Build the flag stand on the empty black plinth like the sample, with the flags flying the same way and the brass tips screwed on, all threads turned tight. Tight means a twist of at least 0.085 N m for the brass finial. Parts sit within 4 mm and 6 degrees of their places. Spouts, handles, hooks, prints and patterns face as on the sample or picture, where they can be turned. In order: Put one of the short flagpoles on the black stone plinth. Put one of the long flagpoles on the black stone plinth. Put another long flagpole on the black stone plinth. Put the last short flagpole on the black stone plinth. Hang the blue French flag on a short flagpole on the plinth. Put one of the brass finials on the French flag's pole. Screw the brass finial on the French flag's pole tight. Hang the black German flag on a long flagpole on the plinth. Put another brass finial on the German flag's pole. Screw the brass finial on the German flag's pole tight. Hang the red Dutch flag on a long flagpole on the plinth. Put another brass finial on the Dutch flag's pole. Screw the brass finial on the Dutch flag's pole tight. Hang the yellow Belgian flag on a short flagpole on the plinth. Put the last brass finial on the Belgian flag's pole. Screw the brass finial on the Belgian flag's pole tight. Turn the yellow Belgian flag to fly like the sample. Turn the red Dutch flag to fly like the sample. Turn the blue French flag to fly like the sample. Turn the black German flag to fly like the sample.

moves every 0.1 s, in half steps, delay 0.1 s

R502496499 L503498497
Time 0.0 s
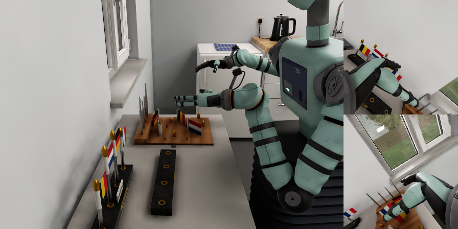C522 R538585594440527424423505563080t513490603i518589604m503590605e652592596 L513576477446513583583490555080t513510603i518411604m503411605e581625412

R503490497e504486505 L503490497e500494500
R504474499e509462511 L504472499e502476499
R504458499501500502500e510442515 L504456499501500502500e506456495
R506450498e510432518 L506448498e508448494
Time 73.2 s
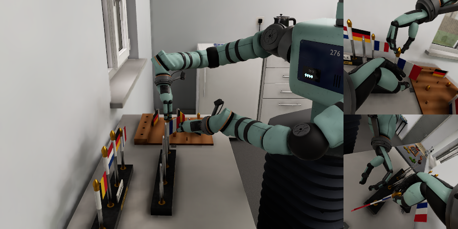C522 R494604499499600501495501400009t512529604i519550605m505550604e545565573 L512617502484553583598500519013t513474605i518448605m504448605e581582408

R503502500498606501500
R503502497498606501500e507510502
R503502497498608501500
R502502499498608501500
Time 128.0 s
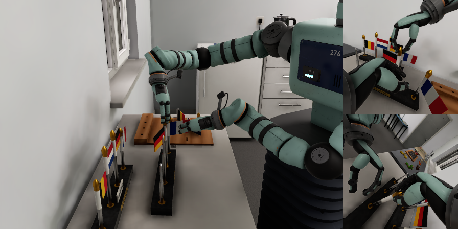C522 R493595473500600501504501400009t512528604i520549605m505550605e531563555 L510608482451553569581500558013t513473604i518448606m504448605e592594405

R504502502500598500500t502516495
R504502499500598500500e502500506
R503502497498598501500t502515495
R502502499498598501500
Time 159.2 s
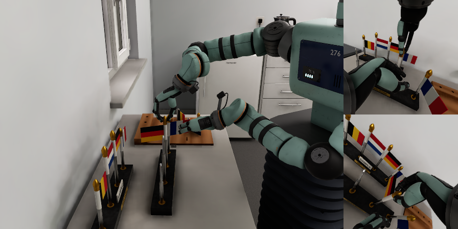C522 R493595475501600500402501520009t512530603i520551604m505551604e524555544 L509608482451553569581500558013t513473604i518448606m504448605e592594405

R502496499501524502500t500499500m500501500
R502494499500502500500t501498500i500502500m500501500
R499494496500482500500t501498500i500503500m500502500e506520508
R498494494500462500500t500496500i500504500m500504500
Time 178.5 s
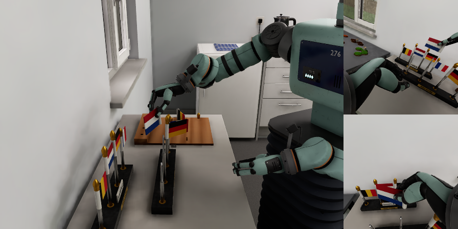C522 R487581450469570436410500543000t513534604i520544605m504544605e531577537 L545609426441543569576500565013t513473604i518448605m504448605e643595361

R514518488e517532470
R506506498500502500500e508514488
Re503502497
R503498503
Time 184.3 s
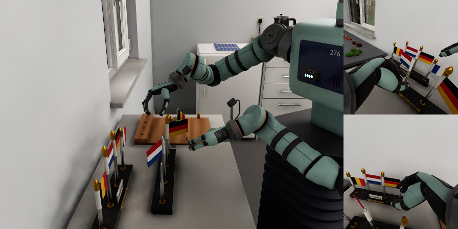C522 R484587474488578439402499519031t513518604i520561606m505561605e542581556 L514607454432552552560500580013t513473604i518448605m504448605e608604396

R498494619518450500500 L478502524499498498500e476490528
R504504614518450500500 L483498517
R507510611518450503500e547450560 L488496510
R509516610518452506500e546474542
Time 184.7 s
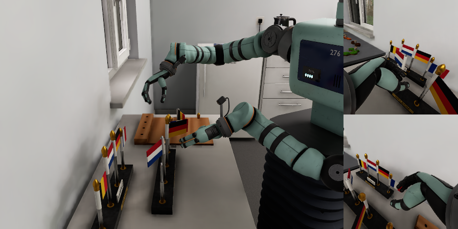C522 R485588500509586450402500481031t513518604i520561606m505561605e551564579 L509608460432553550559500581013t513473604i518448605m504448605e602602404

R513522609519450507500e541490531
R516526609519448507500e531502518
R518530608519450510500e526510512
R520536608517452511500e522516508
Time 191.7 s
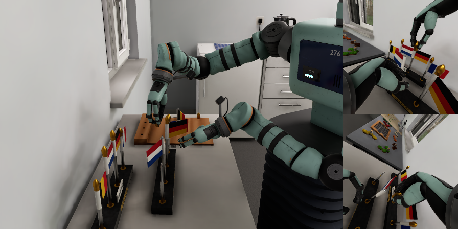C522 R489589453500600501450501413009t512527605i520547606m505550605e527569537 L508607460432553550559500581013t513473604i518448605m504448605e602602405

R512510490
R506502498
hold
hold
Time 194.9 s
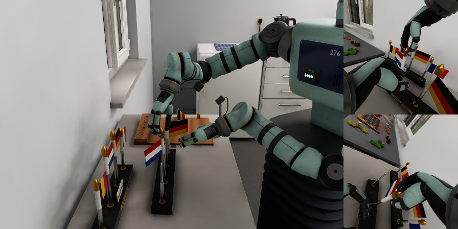C522 R491594450500600501445501416026t513520604i520559606m505558605e528571535 L508607460432553550559500581013t513473604i518448605m504448605e602602405

R502496499499390498500
R502494499497392500500
R503496497497392500500
R503496497500390500500
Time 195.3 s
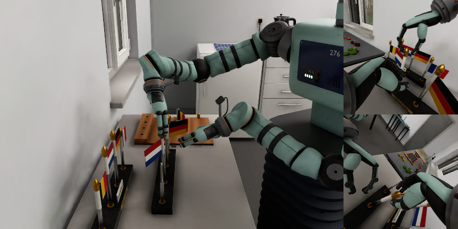C522 R491594450500600500525500403026t513520604i520559606m505558605e525568528 L508607460432553550559500581013t513473604i518448605m504448605e602602405

R503496497501390502500
R503496497501396502500
R504494499501412502500
R504494499501434502500
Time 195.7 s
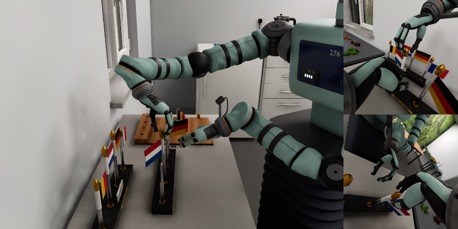C522 R491594450501600499588499452026t513520604i520559606m505558605e522556506 L508607460432553550559500581013t513473604i518448605m504448605e602602405

R504496502501464502500
hold
hold
R504496502
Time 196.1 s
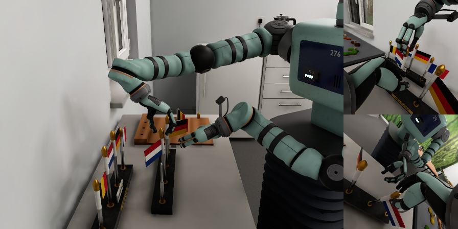C522 R491594450501600499598499482026t513520604i520559606m505558605e524550495 L508607460432553550559500581013t513473604i518448605m504448605e602602405

Rt499501501i500497500m500497500
R506496500503500503500t499507501i500494500m500495500
Rt500509500m500495500
R504496502501502502500t500506500i500494500m500495500
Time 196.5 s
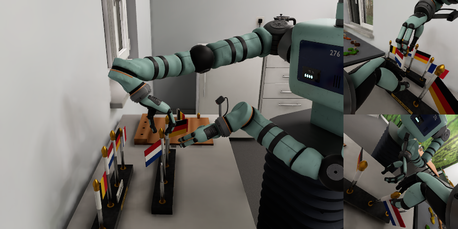C522 R491594450500600500598500482022t513521605i520556606m505556605e524550496 L508607460432553550559500581013t513473604i518448605m504448605e602602405

Ri500497500
R504496502500502500500t500505498i499497499m500498499
R504498502500504500500t501511496i499495498m500496498
R504500502500508500500
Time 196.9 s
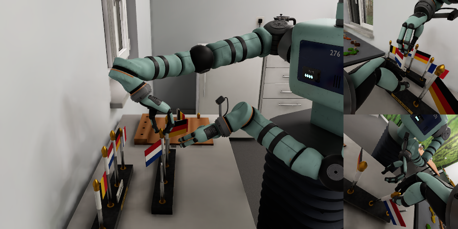C522 R491594450499600501598501481012t513527605i520552606m505552605e524550496 L508607460432553550559500581013t513473604i518448605m504448605e602602405

R506500500500514500500t501511497i499494498m500496498
R507500502500534500500
R505500503498558501500t502512496i499494498m500495498
R505502506498582501500t502513496i499493498m500494498e499558589
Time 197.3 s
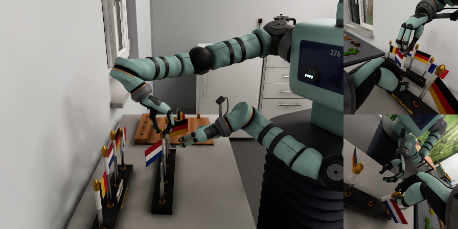C522 R491594450499600501594501467009t512529604i520551605m505551605e523554501 L508607460432553550559500581013t513473604i518448605m504448605e602602405

R505502506500600500500t503515494i499492497m500493497e509564597
R504502505498608501500e516558596
R503502500498610501500
R502500499497612500500
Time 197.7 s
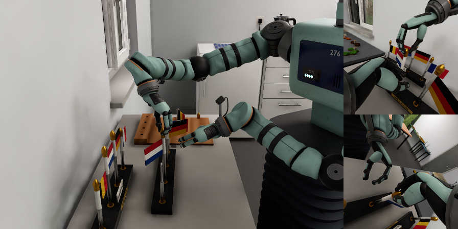C522 R492594451499600502550502413009t512530604i520551605m505551604e524566522 L508607460432553550559500581013t513473604i518448605m504448605e602602405

R503502500497610500500e519528560
R504502499498610501500
R503502497498610501500e510512518
R502502499498610501500
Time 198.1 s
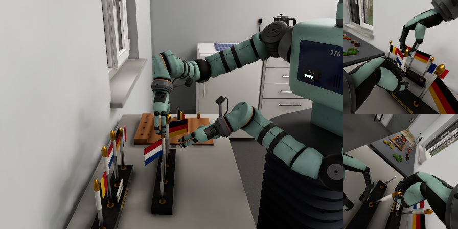C522 R492594451500600502469501405008t512530603i520551605m505551604e527571536 L508607460432553550559500581013t513473604i518448605m504448605e602602405

R503502497498610501500
R503502497500610503500
R502500499500612503500
R502500499500612503500e502514412
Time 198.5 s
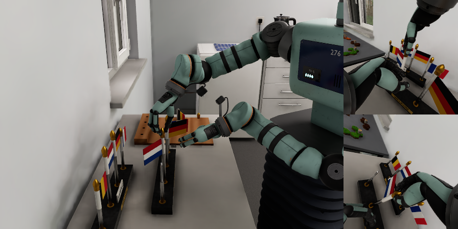C522 R492595451500600501413501450008t512530603i520551605m505551604e527571530 L508607460432553550559500581013t513473604i518448605m504448605e602602405

R503502497501606502500t503511497i498494498m500495498
R503500497501580502500t501504499i499498499m500498499e493478435
R503500497503552503500t500499500i500501500m500501500e478446471
R501498502501526502500t500499500
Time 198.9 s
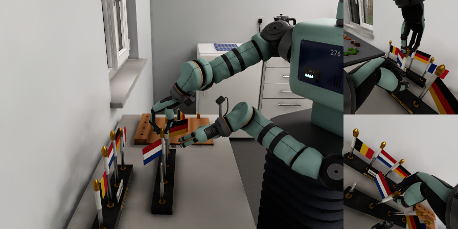C522 R492595450500600500405500532009t512529604i520551605m505551604e526570514 L508607460432553550559500581013t513473604i518448605m504448605e602602405

R501494502500502500500t500498500i500502500m500502500e490478501
R502492499500482500500t500498500i500503500m500502500e493488514
R500494497500462500500t500495500i500505500m500505500e501506526
R503494497502430499500t501494500i500505500
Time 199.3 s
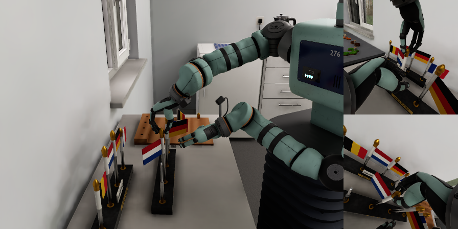C522 R491594450499600501407499537014t512527604i520554605m505553604e523564514 L508608460432553550559500581013t513473604i518448605m504448605e602602405

R504496499502402499500m500504501
R501496502500390500500t501497501e512520579
R501496502500386500500
R501498502499386498500
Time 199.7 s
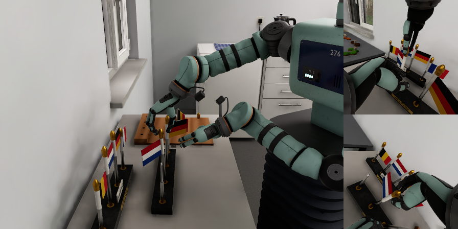C522 R491594450500600501404500471025t513521604i520558605m505558605e525568528 L508607460432553550559500581013t513473604i518448605m504448605e602602405

R500496500499388498500
R500496500499388498500
R502496499499388498500e497500484
R502496499500388497500
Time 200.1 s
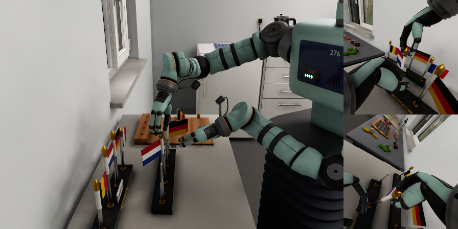C522 R491594450499600502459501409025t513520605i520559605m505559605e526567537 L508607460432553550559500581013t513473604i518448605m504448605e602602405

R502496499502388499500
R502496499500388500500
R503496497500388500500
R503494497500388500500
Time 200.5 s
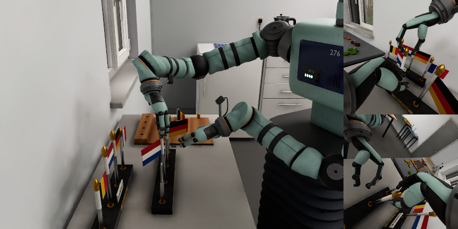C522 R491594450499600501532502405025t513520605i520559605m505559605e523564525 L508607460432553550559500581013t513473604i518448605m504448605e602602405

R503494497502390499500
R504496499503410500500
R504496499503436503500
R504494502503464503500
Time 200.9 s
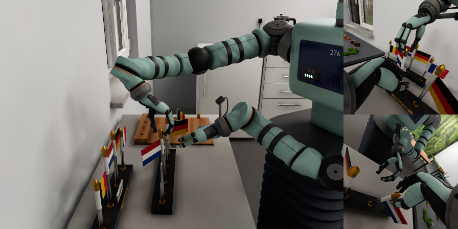C522 R491594450500600500594500466025t513520605i520559605m505559605e523553502 L508607460432553550559500581013t513473604i518448605m504448605e602602405

hold
hold
R504498502
R506498500500500500500t500504500i500499501m500497500
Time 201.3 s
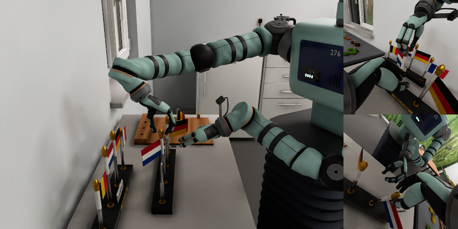C522 R491594450499600500598501482025t513520605i520559605m505559605e524550496 L508607460432553550559500581013t513473604i518448605m504448605e602602405

R504498499t500506500i500493501m500495500
Rt500506500m500495500
R504498499t500505500i500493500m500495500
R506498500500502500500t500504500i500495499m500495500
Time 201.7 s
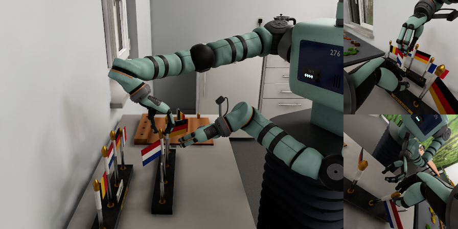C522 R490594450499600500598501482016t513525605i520554606m505554605e524549495 L508607460432553550559500581013t513473604i518448605m504448605e602602405

Rt500505498i499496498m500498499
R504496502500504500500t501511496i499494498m500496498
R503498500500508500500t501514495i498493498m500495497
R504500502500514500500t501514495m500494497
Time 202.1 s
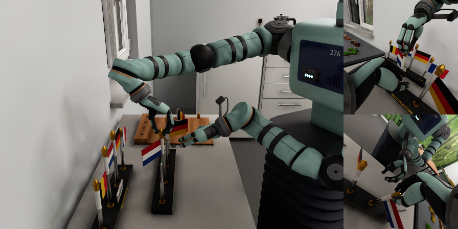C522 R490594450500600500598501480010t513528604i520550605m505552605e524550496 L508607460432553550559500581013t513473604i518448605m504448605e602602405

R507500502500534500500t501515495i498492497m499493497
R508500504500558500500t502516494i499492497
R508500506500582500500
R505502506500600500500m500493497
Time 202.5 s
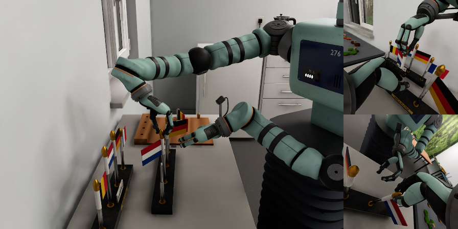C522 R491595450500600501589501455009t512529604i520549605m505551605e522555506 L508607460432553550559500581013t513473604i518448605m504448605e602602405

R504502505498608501500
R504502502498610501500m500492497
R503502500497612500500
R502502499497610500500
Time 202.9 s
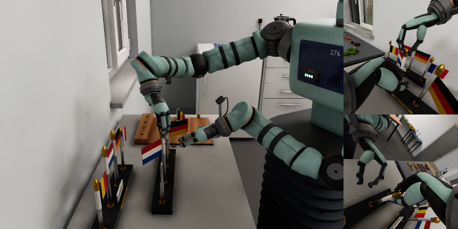C522 R492595451499600502531502405008t512529604i521549605m505551605e524564529 L508607460432553550559500581013t513473604i518448605m504448605e602602405

R502502499498608501500
R504502499500610500500e504500520
R504502499500610500500
R503502497498610501500
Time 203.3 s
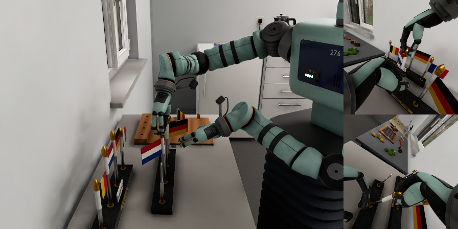C522 R492595451500600501450501413008t512529604i521549605m505551605e525564539 L508607460432553550559500581013t513473604i518448605m504448605e602602404

R503502497500610503500t504515495
R502502499501612502500
R502502499501612502500
R502502499501606502500t503512496i498494498m500494498
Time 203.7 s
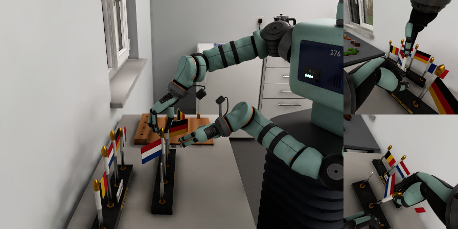C522 R492595451501600500402501479008t512529604i521549605m505551605e523563529 L508607460432553550559500581013t513473604i518448605m504448605e602602405

R503500497503580503500t501504499i499498499m500498499
R503500497503552503500t500499500i500501500m500501500e492468457
R500498500501526502500t500499500i500501500m500501500
R500494500500502500500t500499500i500502500m500502500
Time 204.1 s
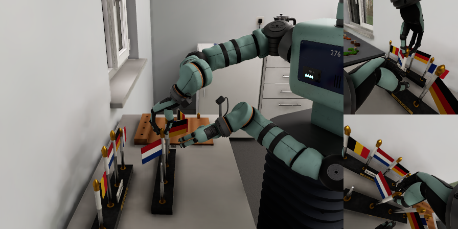C522 R492595450500600500408500539010t512528604i521550605m505552605e521558515 L508607460432553550559500581013t513473604i518448605m504448605e602602405

R500494497500482500500t500498500i500502500m500503500
R500494497500462500500t500494500i500507500m500506500
R502496499502430499500t501494500i500507500
R503498500500402500500m500503500
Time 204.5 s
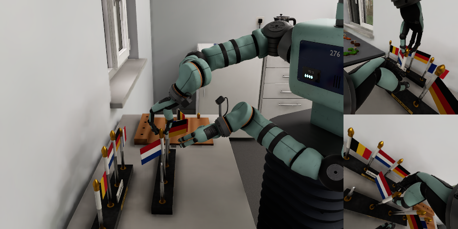C522 R491594450500600500404500528017t512525604i521553605m505556605e522560517 L508607460432553550559500581013t513473604i518448605m504448605e602602405

R501496502500390500500i499502500
R501496502500386500500
R503496500499388498500
R502496499499388498500
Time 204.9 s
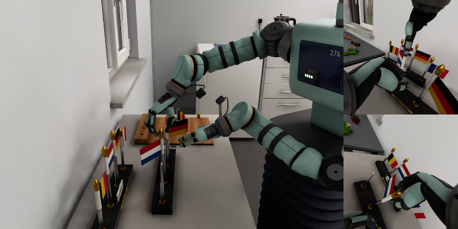C522 R491595450500600502413501451025t513521604i520559605m505559605e524564533 L508607460432553550559500581013t513473604i518448605m504448605e602602405

R502496499497388500500
R502498499499388498500t500499500
R500496500499388498500
R502494499499388498500
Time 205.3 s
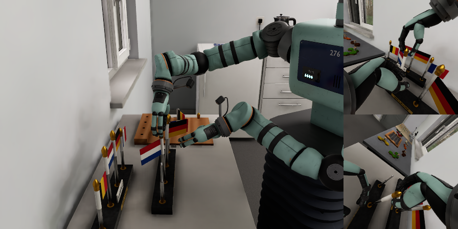C522 R491595450500600502470501405025t513521604i520559605m505559605e525563537 L508607460432553550559500581013t513473604i518448605m504448605e602602405

R503496497499388498500
R503496497499386498500
R503496497500388500500
R505496496501392502500
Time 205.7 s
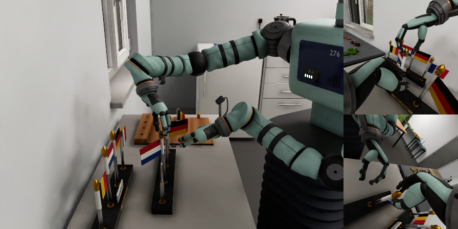C522 R490595450501600500561500421026t513520604i520559605m505559605e522559520 L508607460432553550559500581013t513473604i518448605m504448605e602602405

R504496499501410502500
R504494499501434502500
R504494502503464503500
hold
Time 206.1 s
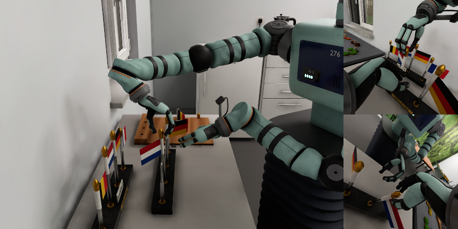C522 R490594449501600499597498477026t513520604i520559605m505559605e523550497 L508607460432553550559500581013t513473604i518448605m504448605e602602405

hold
R504498502
hold
Rt500502500i500498500m500498500
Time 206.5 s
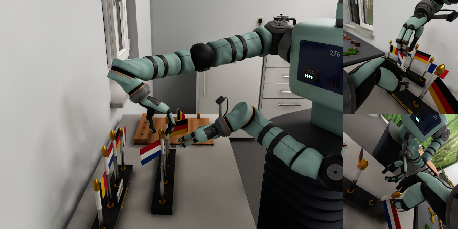C522 R490594450500600500598500482026t513520604i520559605m505559605e524549495 L508607460432553550559500581013t513473604i518448605m504448605e602602405

R506496500501498502500t500507500i500492500m500492500
Rt500501500i500499500m500500501
R506496500500500500500t501507499i500497499m500498499
R506496500500502500500t500502500i500496500m500496500
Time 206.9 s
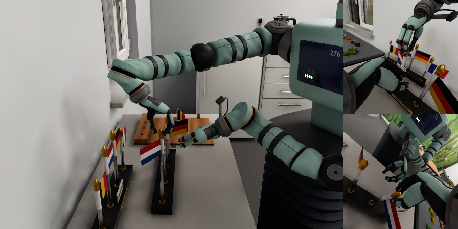C522 R490594450500600500598501482018t513524604i520554605m505554605e524549494 L508607460432553550559500581013t513473604i518448605m504448605e602602405

Ri500496500m500495500
R507496502500504500500t500502501i500496501
R506498500500508500500t500499500i500499500m500500499
R504500502500514500500t501506499i500498499m500498499
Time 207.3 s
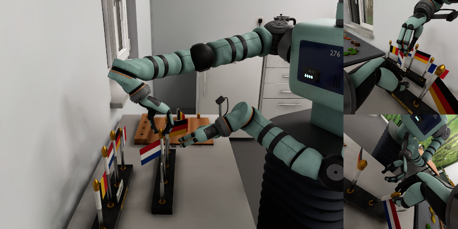C522 R491594449500600501598500480013t513526604i520551606m505551605e524549495 L508607460432553550559500581013t513473604i518448605m504448605e602602405

R505502503500534500500t501507498i499497499
R507500505500558500500t501507498i499497499m500497499
R508500506500582500500t501508498i499496499m500497499
R507502505498600501500t501509497i499495498m500496498
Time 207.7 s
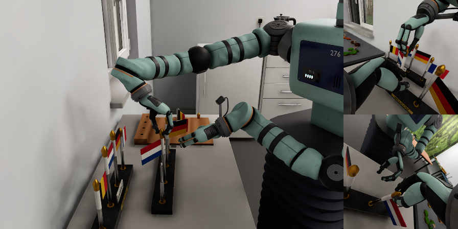C522 R491595450500600501590501456011t512528604i520551605m505551605e522554506 L508607460432553550559500581013t513473604i518448605m504448605e602602405

R504502505498608501500t502510497i499494498m500495498
R503500503498610501500t503512496i499493498e517538595
R503500500498612501500t503513495i499493497m499494497
R503500497498610501500
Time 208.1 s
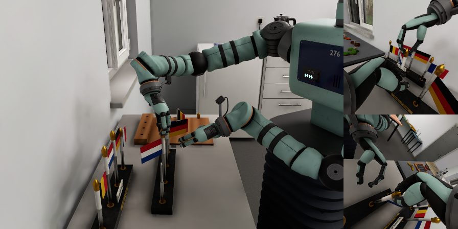C522 R491595451499600502531502405009t512528604i520551605m505550604e523563529 L508607460432553550559500581013t513473604i518448605m504448605e602602405

R503500497498610501500t503514495i498491497m500493498
R503500497498610501500e505500519
R504500499498610501500
R504500499498610501500
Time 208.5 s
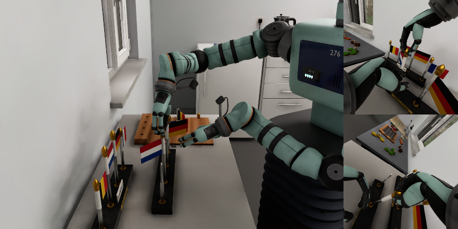C522 R492595451500600502450502413009t512528603i520551605m505549604e525562539 L508607460432553550559500581013t513473604i518448605m504448605e602602405

R502500499500610503500
R500502497500612503500
R500500497500612503500
R502500499501606502500t502511497i499493498m499495498
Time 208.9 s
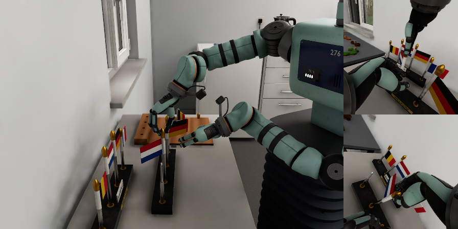C522 R492595451501600500402501479009t513528603i520550605m506549604e523562529 L508607460432553550559500581013t513473604i518448605m504448605e602602405

R502500499503580503500t501504499i500498499m500498499
R502498499503550503500t500499500i500501500m500501500
R503496500501524502500t500499500i500502500m500502500e494470477
R502494499500504500500t500498500i500502500m500502500
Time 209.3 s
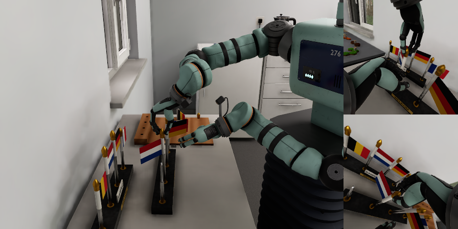C522 R491595450500600500408500539011t513527604i520551605m505550604e521557515 L508607460432553550559500581013t513473604i518448605m504448605e602602405

R499492498500482500500t500498500i500502500m500502500
R500494497502462499500t500495500i500505500m500507500
R502496496502430499500i500505500
R502496499500402500500m500505501
